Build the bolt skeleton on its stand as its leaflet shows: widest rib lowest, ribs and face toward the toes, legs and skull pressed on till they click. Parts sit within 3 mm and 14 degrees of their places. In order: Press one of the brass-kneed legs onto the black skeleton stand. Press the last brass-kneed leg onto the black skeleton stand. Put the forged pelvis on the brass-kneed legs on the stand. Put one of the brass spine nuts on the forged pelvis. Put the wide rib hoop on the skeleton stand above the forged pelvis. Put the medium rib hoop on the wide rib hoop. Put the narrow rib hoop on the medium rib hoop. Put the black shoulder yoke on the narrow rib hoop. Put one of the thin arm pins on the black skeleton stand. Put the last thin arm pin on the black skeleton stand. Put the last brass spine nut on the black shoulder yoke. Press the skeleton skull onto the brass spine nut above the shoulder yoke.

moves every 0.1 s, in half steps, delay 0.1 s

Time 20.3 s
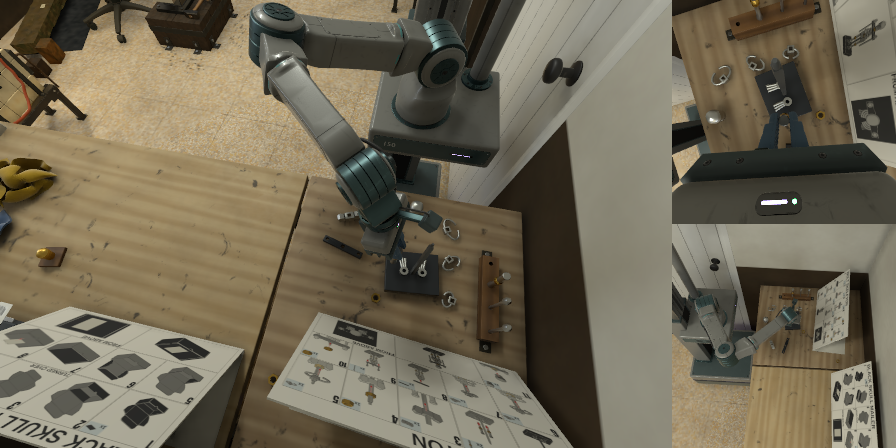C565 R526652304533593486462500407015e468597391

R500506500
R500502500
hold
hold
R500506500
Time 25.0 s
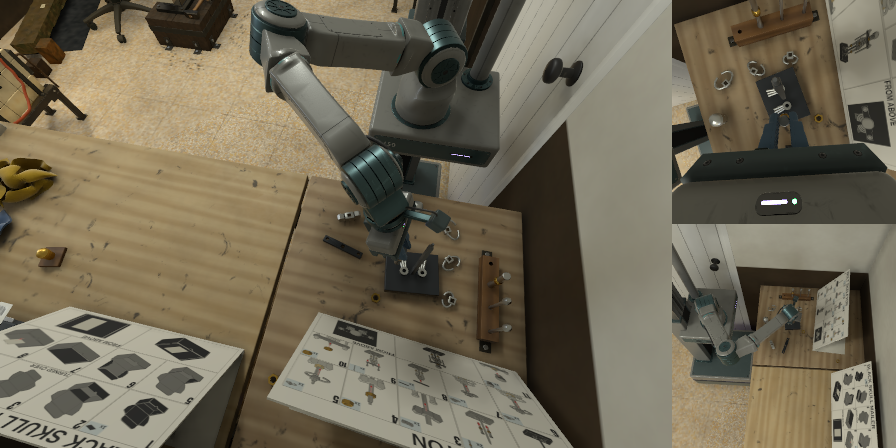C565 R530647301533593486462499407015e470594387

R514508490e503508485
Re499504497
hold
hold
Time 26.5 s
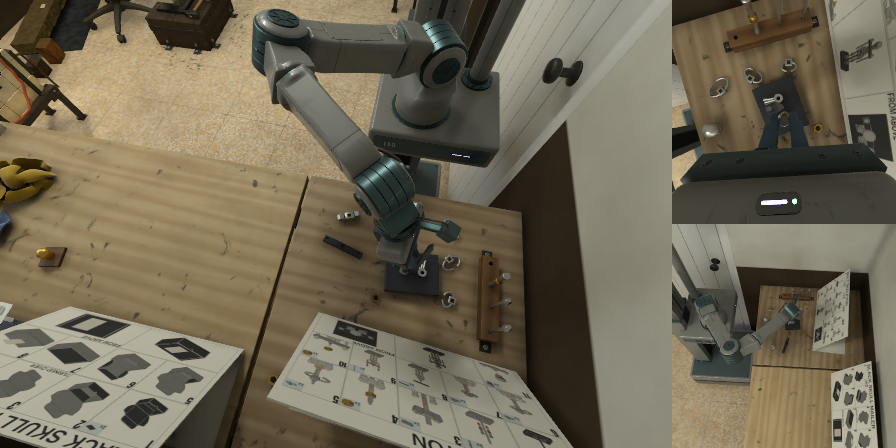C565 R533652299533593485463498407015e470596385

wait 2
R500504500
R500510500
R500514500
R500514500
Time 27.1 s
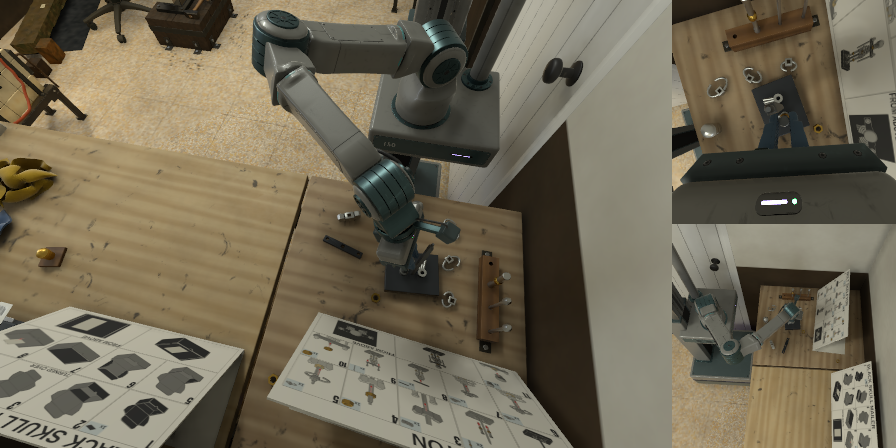C565 R533653299533593485463498407015e470597384

hold
hold
R500508500
R500510500
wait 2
R500504500501500503500
R500498500
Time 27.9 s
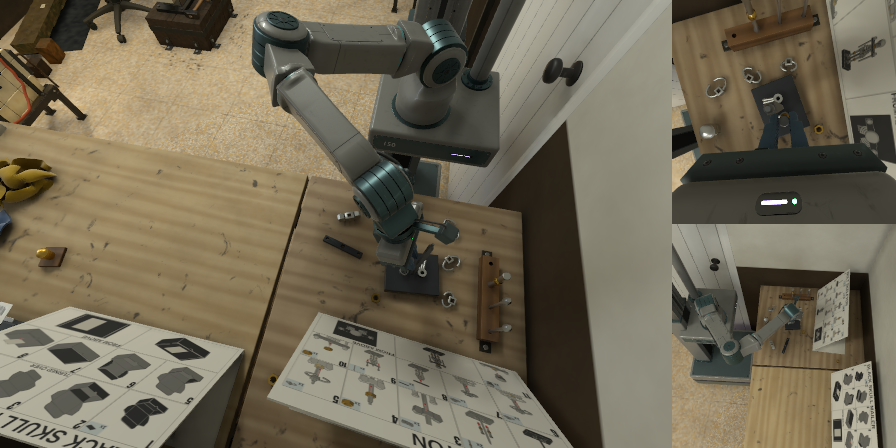C565 R533653299533593484463498407015e470597385

hold
hold
R500498500500500500515
R500498500500500500507
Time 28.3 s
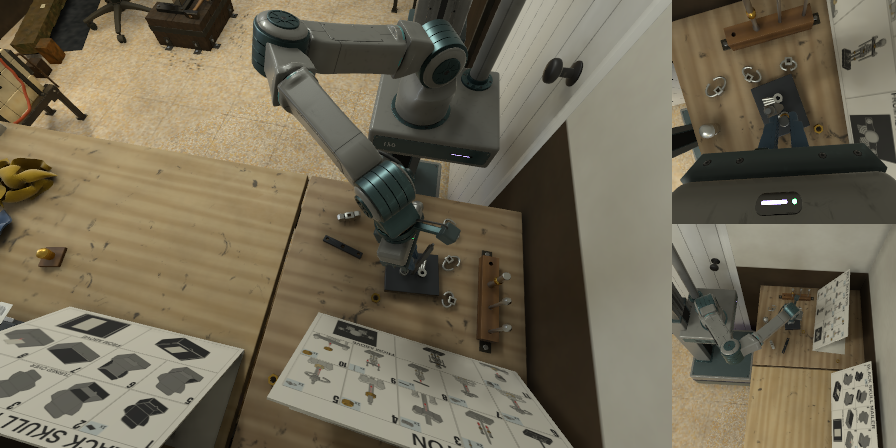C565 R533653299532593485463498407017e470597384

hold
hold
hold
hold
R493472503
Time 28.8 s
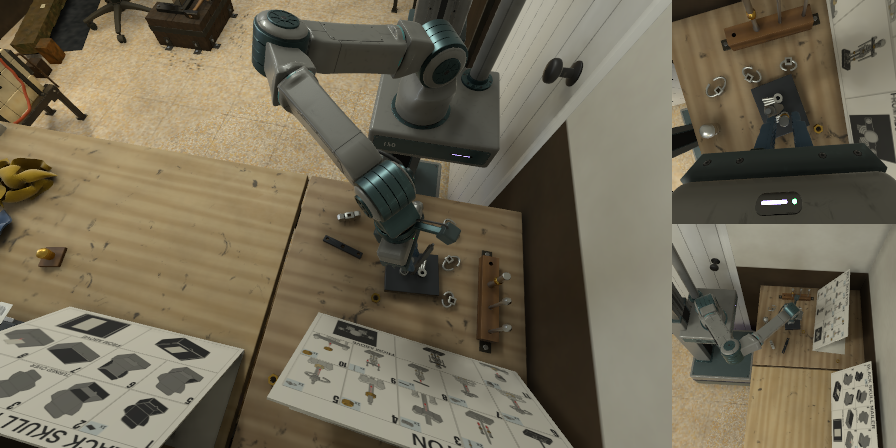C565 R533653299532593485463498407022e470597384

R487446508500502500500
R485436526500512500500e498470537
R493450543501522498503
R506470549501532498500
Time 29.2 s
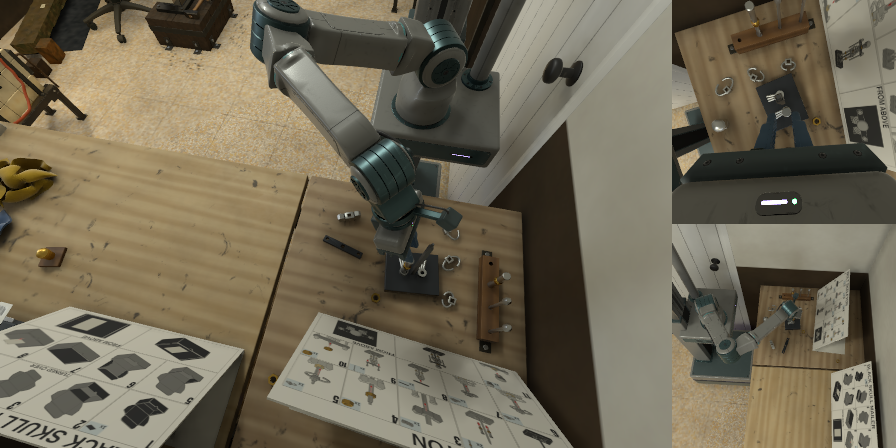C565 R531643303531593482456498410025e470591391

R519488544501538498500
R532498531501540498500
R544500517501540498500
R553500503500540500500
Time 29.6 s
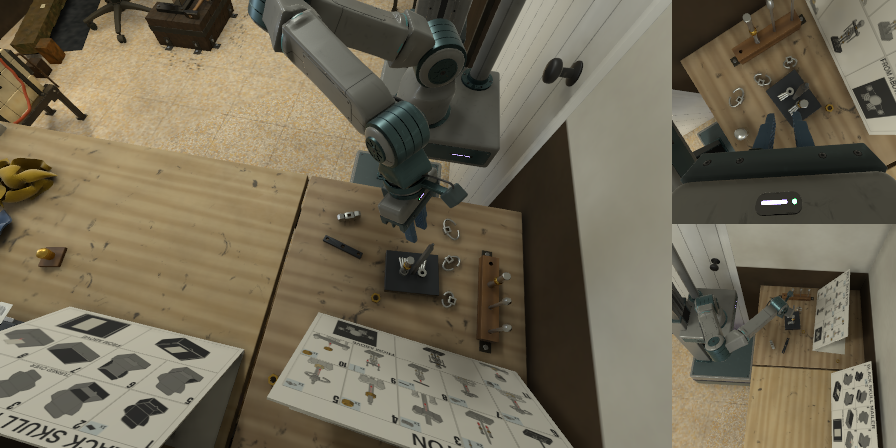C565 R536641310527593475434499425025e473581399

R560500496500540500503
R561500490498540499500
R562500486498540499500
R561500480500540500500e568438461
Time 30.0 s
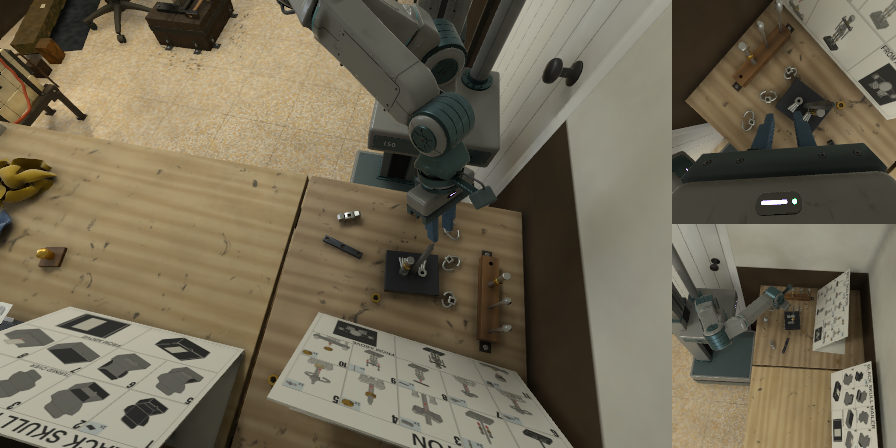C565 R548641308519593467416498446028e484567394

R561500476500542500500
R559502472498542499500
R557502471498540499500
R556502470498540499500
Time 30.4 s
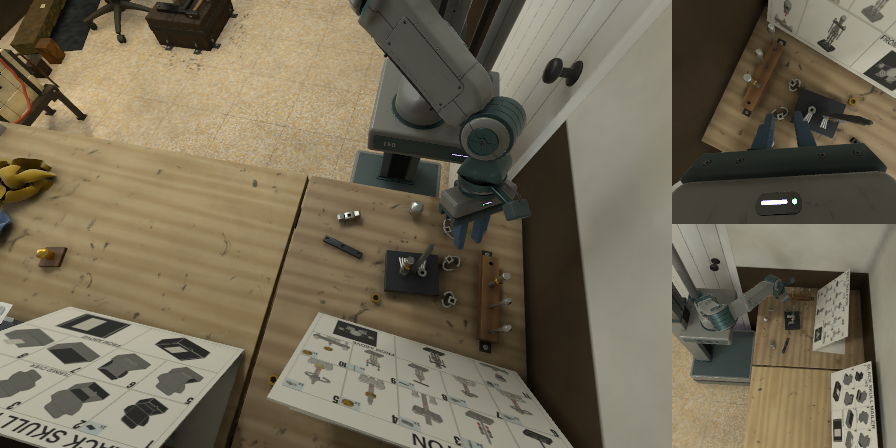C565 R560642303509592463404498472028e500555386

R555504467500540500500
R555504467500540500500
R555504464500540500500e574488448
R552508465498540499500e569498445
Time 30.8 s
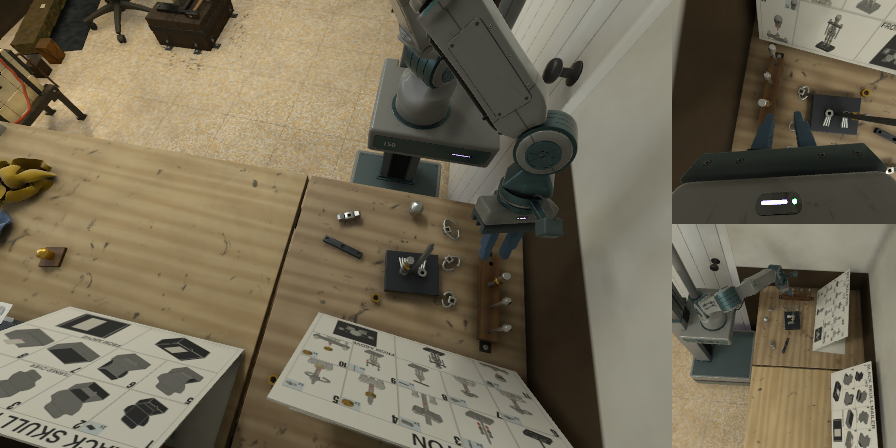C565 R571642296499592461400498500028e517550375

R550516468498538499500e563506443
R537528476500528500500e547512450
R522538488500516500500e529516459
R506530494e513512477
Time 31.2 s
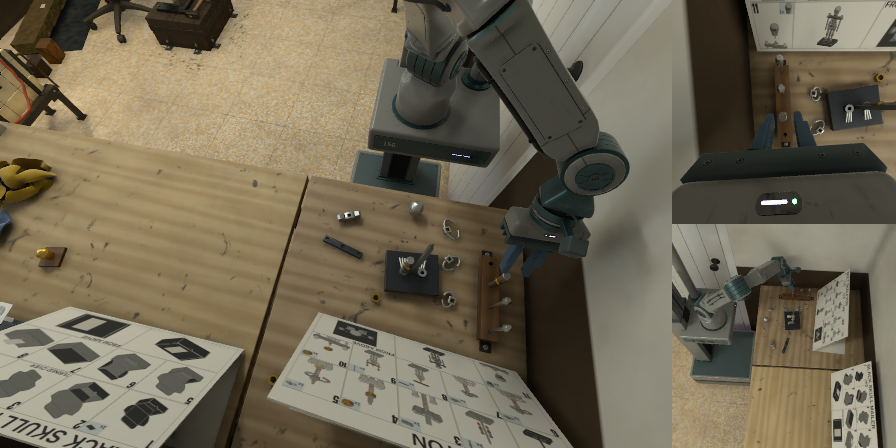C565 R579647291491592462402499520028e526552365

Re504504493
hold
hold
hold
hold
